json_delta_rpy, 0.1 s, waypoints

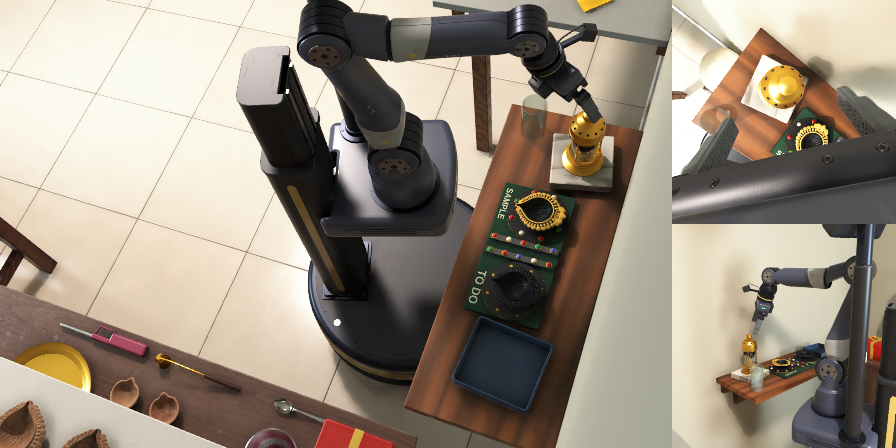R 410 3 245, 40 0 -92, 57 -78 25, 110. Camera 279 -880 1514, -21 43 -88, 98 9 -19

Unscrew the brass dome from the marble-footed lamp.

{"arm": {"position": {"x": 25.2, "y": 0.5, "z": -18.8}, "rotation": {"roll": -0.8, "pitch": 18.0, "yaw": 2.0}}}
